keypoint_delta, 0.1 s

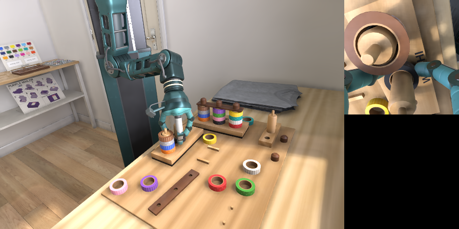R -15 385 604, 0 100 0, -11 0 99, 41, tips 0 -29 152, 25 14 152, -25 14 152. Base. Camera 436, -4 45 89, 100 10 0

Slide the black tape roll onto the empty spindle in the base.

R500502500500500496499500505t500499500i501500500m499501500 B500500500
